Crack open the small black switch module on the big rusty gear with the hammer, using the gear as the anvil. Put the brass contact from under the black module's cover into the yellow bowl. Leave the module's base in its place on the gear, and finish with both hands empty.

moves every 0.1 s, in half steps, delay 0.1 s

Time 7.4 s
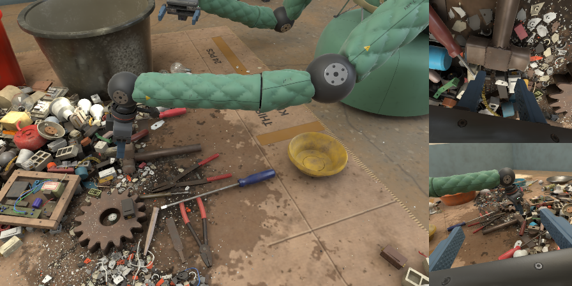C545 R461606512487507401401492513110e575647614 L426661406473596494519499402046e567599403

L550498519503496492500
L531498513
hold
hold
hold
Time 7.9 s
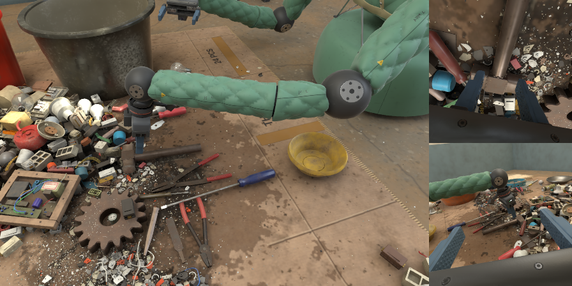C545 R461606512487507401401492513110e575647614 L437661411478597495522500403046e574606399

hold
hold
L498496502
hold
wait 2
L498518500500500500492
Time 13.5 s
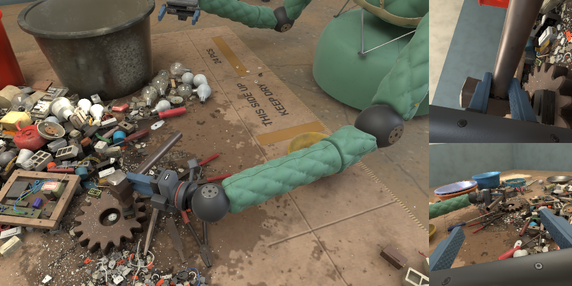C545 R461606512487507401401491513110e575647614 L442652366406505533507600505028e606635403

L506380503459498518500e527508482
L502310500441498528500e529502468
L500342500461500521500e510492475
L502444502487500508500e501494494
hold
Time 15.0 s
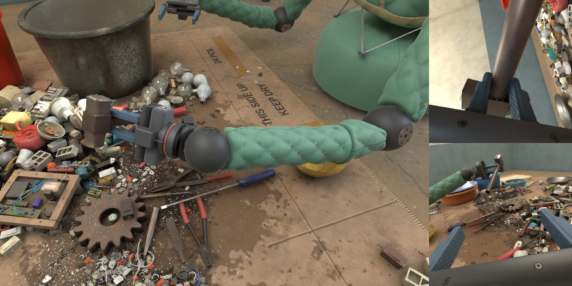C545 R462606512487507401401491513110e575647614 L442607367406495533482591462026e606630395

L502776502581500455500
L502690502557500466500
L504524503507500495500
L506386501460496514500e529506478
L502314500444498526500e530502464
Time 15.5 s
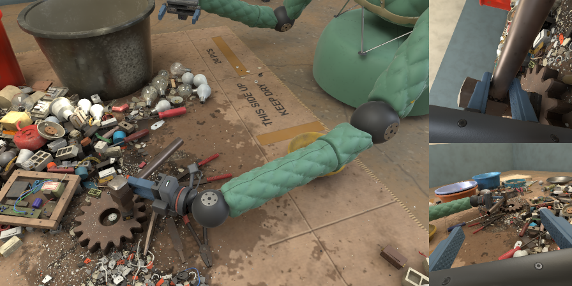C545 R461606512487507401401492512110e575646614 L442650367406502533503600502026e604634406

L500344500460500523500e512492473
L502444502
hold
hold
hold
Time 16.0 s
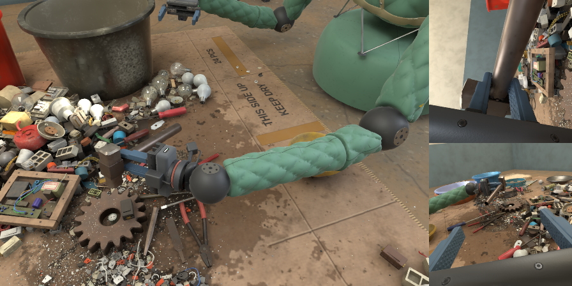C545 R461606512487507401401492513110e575647614 L442628367406500533493598480026e608634400

hold
L502418500479498517500
L502346500459496530500
L502300500448494537500
L502348500459496528500e487480480
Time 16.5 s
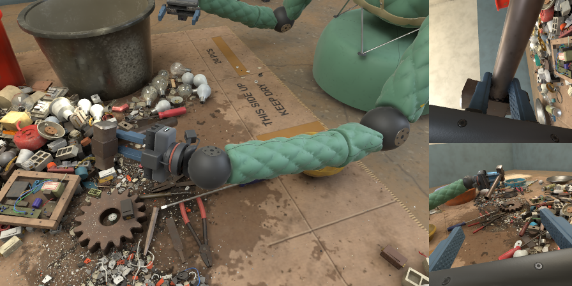C545 R461606512487507401401491513110e575647614 L442608367405493532481590462026e608634399

L500536498513498496500e505508511
L499728496568500463500e514534542
L500826502591500446500e507538562
L502786500582500451500e479514545
L502694502557500466500e470496528
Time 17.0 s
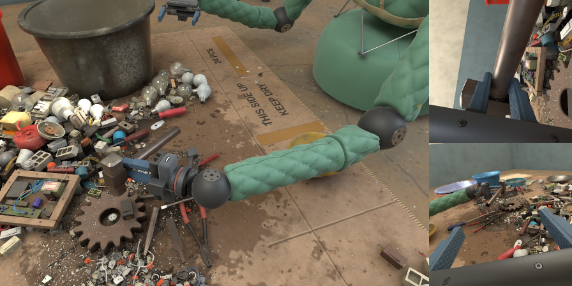C545 R461606512487507401401492513110e575647614 L442642366404502530500600494026e608636403

L502500502502498500500e497500506
L506374503453496515500e529504478
L501316504444498526500e525500469
L500354500465500519500e505492477
L502454502
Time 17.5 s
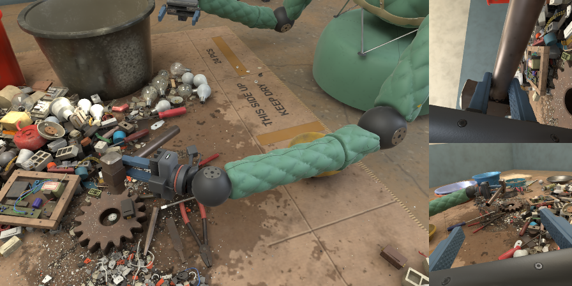C545 R461606512487507401401491513110e575647614 L442628367404498529492598482026e609636403

hold
hold
L498496514489504494500
L493508531478508485500
L491520547467514475500
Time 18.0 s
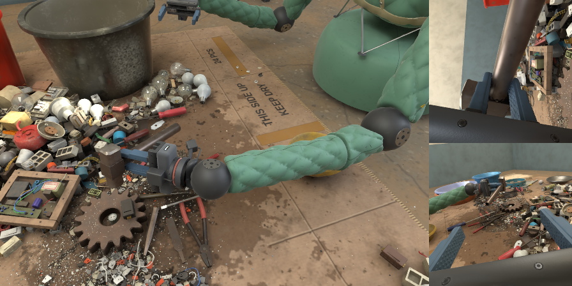C545 R461606512487507401401492513110e575647614 L442629369405505531497597476026e609635400

L492526555462516470500
L491530559457518465500
L491530561455518463500
L493530564453518461500
L495528562453518461500
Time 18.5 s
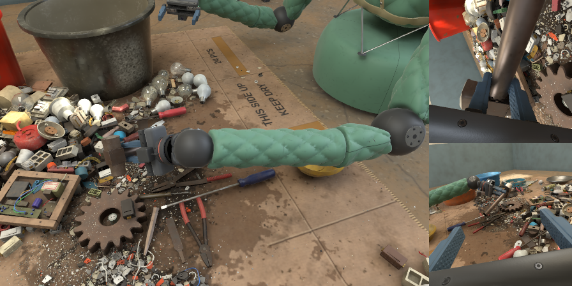C545 R461606512487507401401492513110e575647614 L439639384418546535519579442026e608626387

L494528558453518463500
L494528558453520461500
L494526558455518461500
L493524560453518461500
L494524558455518463500
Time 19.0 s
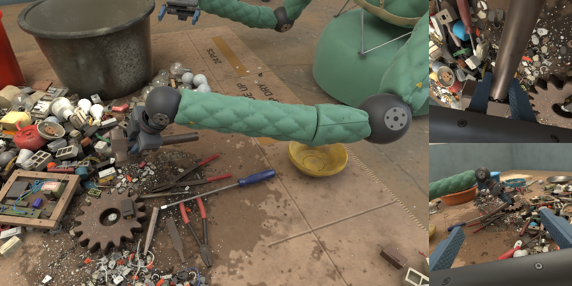C545 R461606512487507401401492513110e575647614 L437649399448583518530538412026e593613384

L494522554459518464500
L496534544466516471500
L495548534473512478500
L499558520486506488500
L499550510
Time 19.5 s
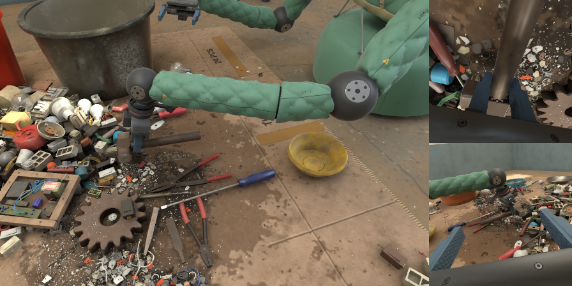C545 R461606512487507401401492513110e575647614 L436661409474596494523500403026e576603394

L500540502500500502500
L497524504
R500496498 L497512504e492504513
L499506504e493502509
R502496498 L500502502e495502507
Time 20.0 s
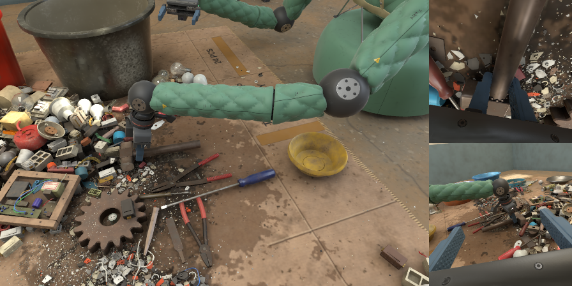C545 R461606512487507401401492513110e575647614 L435672410475597493522499403026e573605400

R502496500 L498504502500500502510e495502509
L500500500500500502508
hold
hold
hold
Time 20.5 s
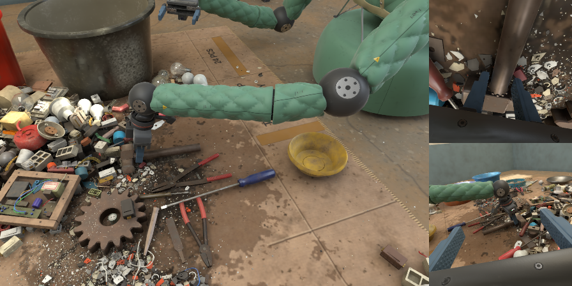C545 R461606512487507401401491513110e575647614 L435673410474596493523499403034e573605400

hold
hold
hold
hold
hold
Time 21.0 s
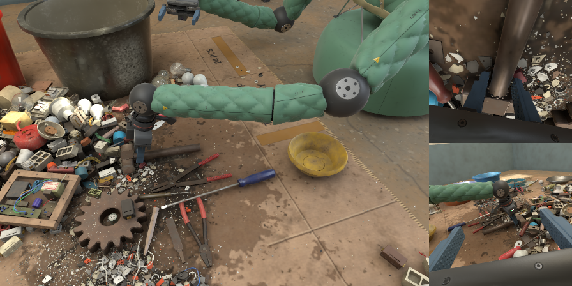C545 R461606512487507401401492513110e575647614 L435673411474596493523499403034e573605400

L500492500
L504468501
L508438499
L514412488499500504500
L514406470499498510534
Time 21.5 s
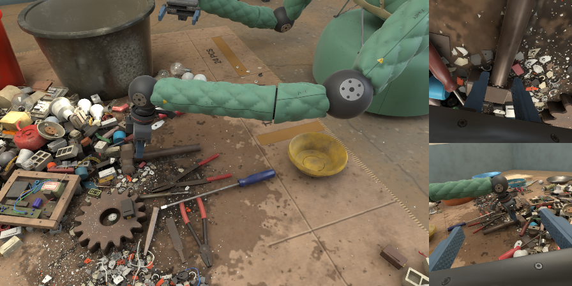C545 R461606512487507401401492513110e575647614 L436665410474596493522499403034e574605397

L510430431495496520500
L503466395492494529500
L500486375491492535500e563510442
L500486373490492539500e562512446
L500484377489492537500e559510454
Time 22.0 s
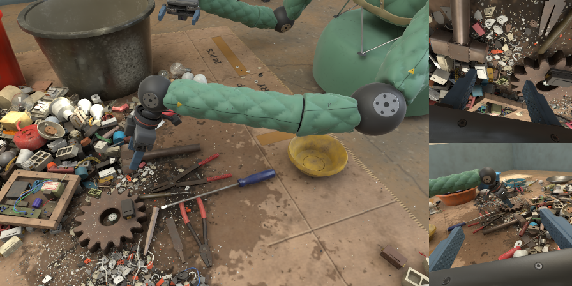C545 R461606512487507401401492513110e575647614 L437653388454587486527499404068e586605383

L501488381489492535500e552512465
L501492395491494531500e544512474
L501500409492496527500e535512485
L501514439495496520500
L501526468
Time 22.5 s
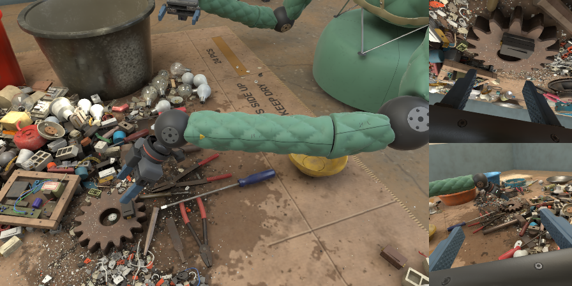C545 R461606512487507401401491513110e575647614 L437652361433570477533500405068e599607373

L501520490499500504500
L501506496498500502500
hold
hold
L496512499500500500496
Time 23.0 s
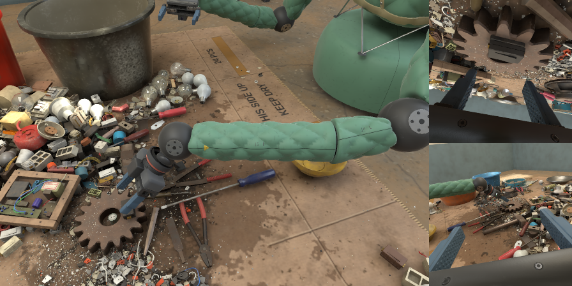C545 R461606511487507401401491512110e575647614 L437656358431568475533500406068e601608374

L490528499
L488536498
L492530497
L496524497
L500516500
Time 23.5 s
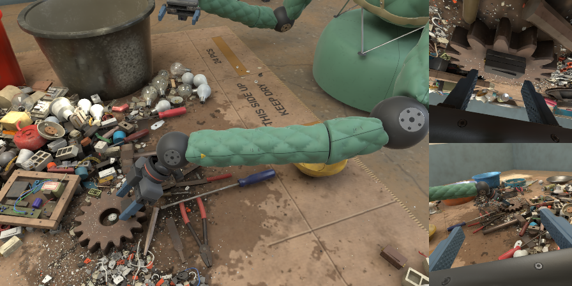C545 R461606512487507401401492513110e575647614 L435663357431568475533500406064e598610377

hold
hold
L500496500500500500480
hold
hold
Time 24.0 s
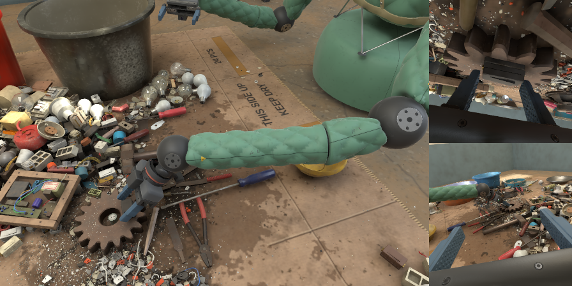C545 R461606512487507401401491513110e575647614 L435665357431568475533500406049e598610378

L500496502
hold
L500496500500500500494
hold
L500496500
hold
L500494500
L498478498
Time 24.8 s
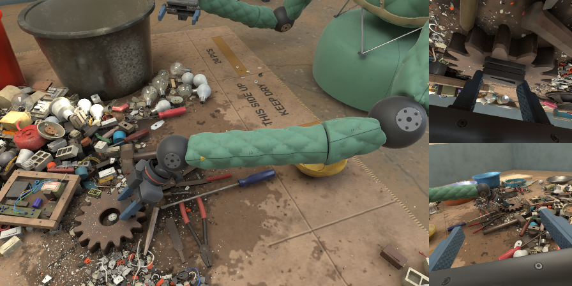C545 R461606512487507401401492513110e575647614 L435665357431568475533500406049e597610378

L495462489
L484462469
L475478448
L469488437
L471498437
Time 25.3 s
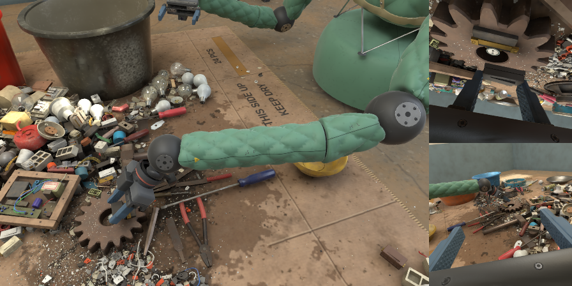C545 R461606512487507401401492513110e575647614 L431660350431568476533500406049e594606377

L477514452500500502500
L486530470
L494536487
L499526496500500500512
hold
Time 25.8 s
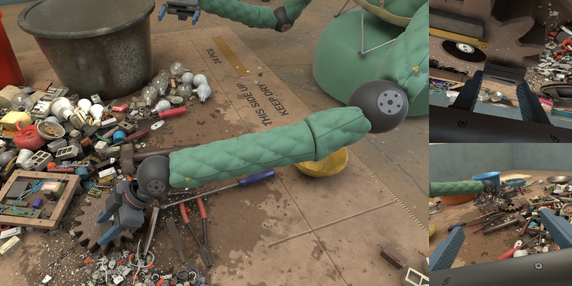C545 R461606512487507401401492513110e575647614 L427666341431568476533500406049e585601381

L500500502
hold
hold
L502496500
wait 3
L503472505e505496491
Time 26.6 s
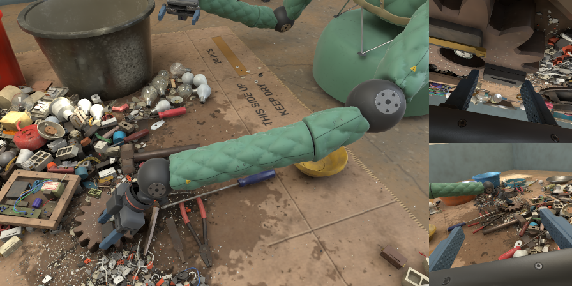C545 R461606512487507401401492513110e575647614 L427667341431568476533500406061e585602382

L510450514e520498477
L524448532
L539466554500500500511
R500498500 L545480563
L544482561
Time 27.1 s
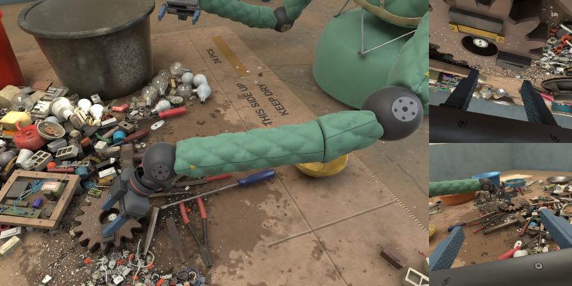C545 R461606512487507401401491513110e575647614 L431659347431568476533500406061e593604376

L537488552
L526492540
L515494522
hold
hold
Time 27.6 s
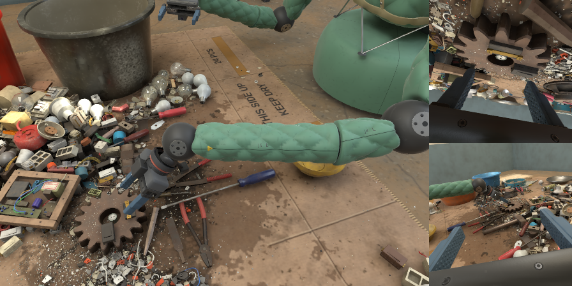C545 R461606512487507401401491513110e575647614 L439657359431568476533500406072e603610373

hold
L492512499500500500497
L486530496
L486536496
L490532497
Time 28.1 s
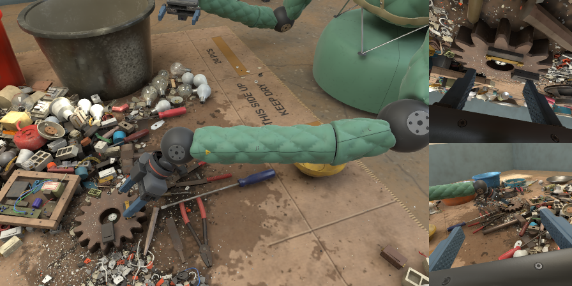C545 R461606512487507401401492513110e575647614 L438661358431568476533500406069e601610375

L494526499
L498518500
L500508500
hold
hold
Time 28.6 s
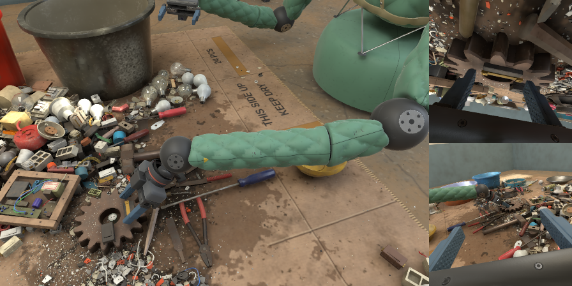C545 R461606512487507401401492513110e575647614 L437667358431568476533500406069e599611378

L500496500500500500480
hold
hold
L500496502
hold
hold
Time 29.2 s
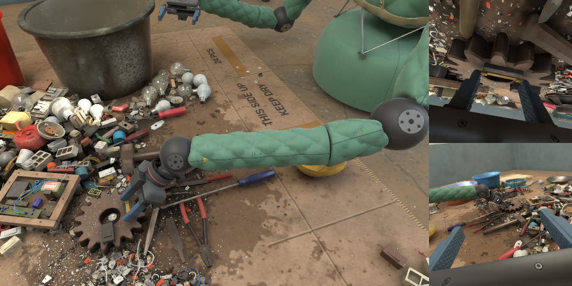C545 R461606512487507401401492513110e575647614 L437667358431568476533500406055e599611378

L500496500500500500492
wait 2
L504472501e503492490
L514450504e515490478
L546440515e550500465
L583452530e583516457
L608466538e606522455
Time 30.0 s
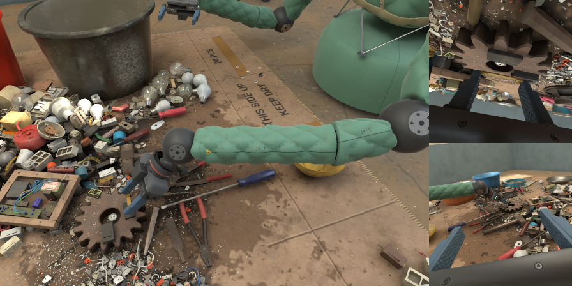C545 R461606512487507401401492513110e575647614 L441659359431568476533500406055e604610373

L621474542
L631478545
L631478545
L633480548e614502464
L633478546e612492464
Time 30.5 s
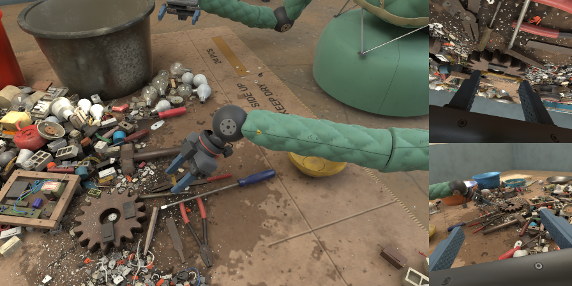C545 R461606512487507401401491513110e575647614 L471652370431568476533500406055e633615362

L631478545500502500500
L629480545
L631484547501500496500
L633488548503500492500e595472473
L633496548504500488500e587462472
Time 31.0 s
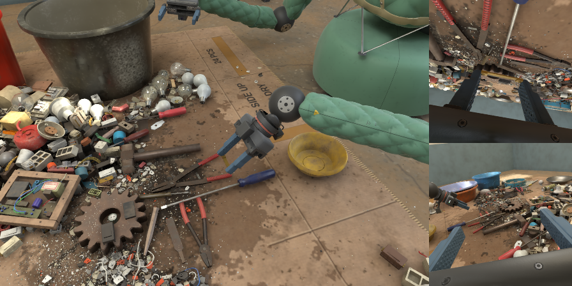C545 R461606512487507401401491513110e575647614 L505647382431569476533500405055e661611353

L635502546506500485500e583458474
L633506546507500481500e576456477
L635508546507500481500e572452476
L633508546507500481500e568448478
L625508544507500481500e559450480
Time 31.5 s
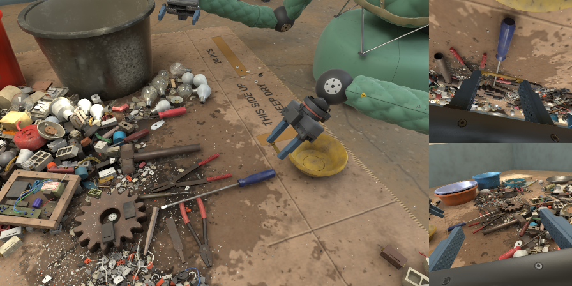C545 R461606512487507401401491513110e575647614 L539648394441578479533500406055e682600346

L611504540505500482500
L596504534504500484500
L579504528504500488500
L566502522503500490500
L538500514
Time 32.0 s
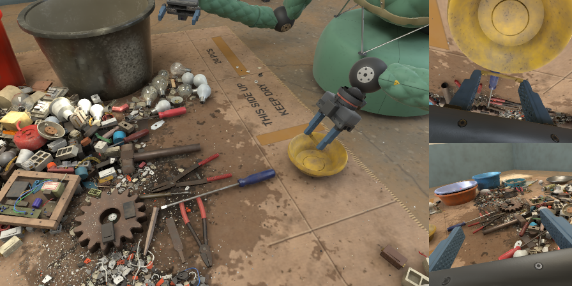C545 R461606512487507401401491513110e575647614 L566649403452586483533500405055e695588342

hold
hold
hold
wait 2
L498524500
L496550497
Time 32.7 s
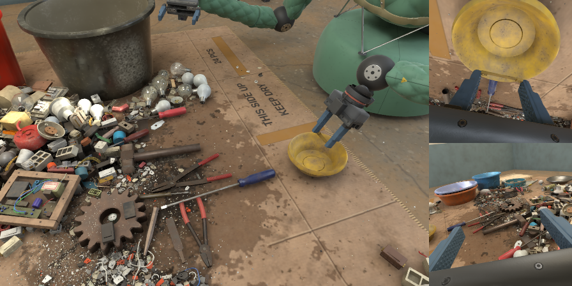C545 R461606511487507401401491513110e575647614 L571650405454587484533500406055e697586341

L496572499
L494574497
L496570499
L498558500e498526516
L498542500500500500500
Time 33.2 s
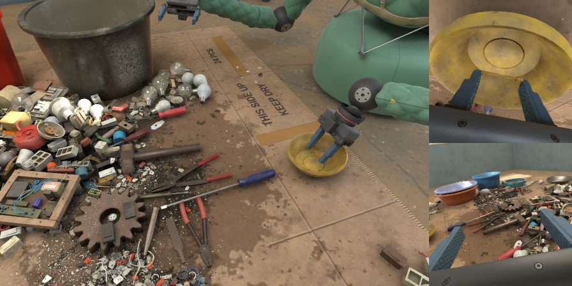C545 R461606512487507401401491513110e575647614 L570667404454587484533500405055e698594346

L500530500500500500510
L500514500500500500508
L500502500
hold
hold
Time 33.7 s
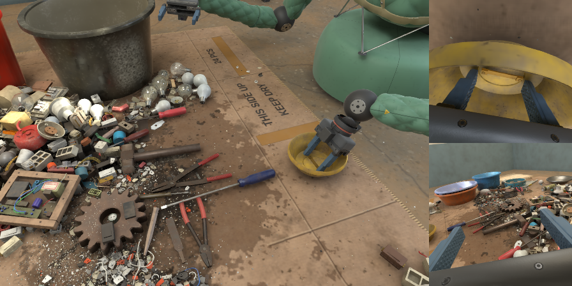C545 R461606512487507401401491513110e575647614 L569674404454587484533500405063e698597348

hold
L504474501
L508450503
L512428504
L515420506
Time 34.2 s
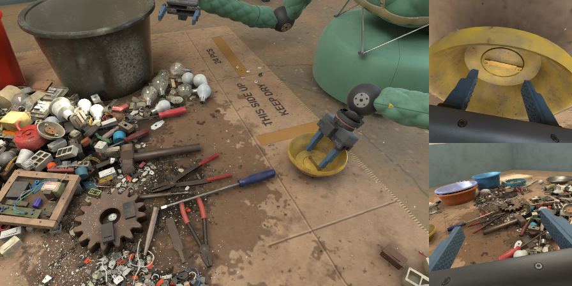C545 R461606512487507401401491513110e575647614 L571668405454587484533500405063e698595347

L515414506
L516418504
L514428504
L510440503
L506466503
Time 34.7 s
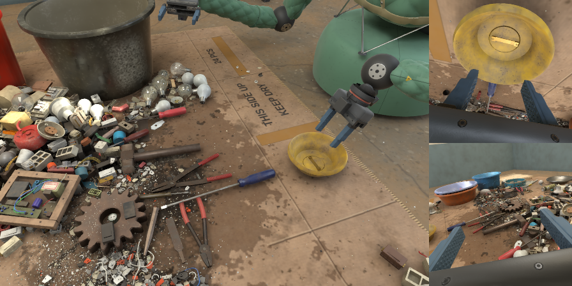C545 R461606512487507401401491513110e575647614 L574648406454587484533500405063e699584341

L502486502
hold
hold
hold
hold
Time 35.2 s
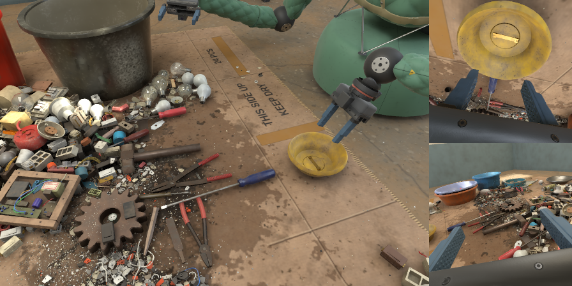C545 R461606511487507401401491513110e575647614 L575645406454587484533500405063e699582340

hold
hold
hold
hold
hold
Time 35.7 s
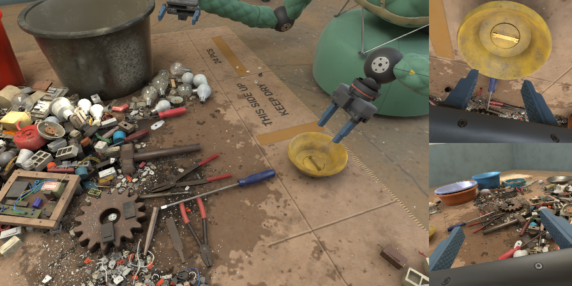C545 R461606512487507401401491513110e575647614 L575645406454587484533500405063e699582340

done
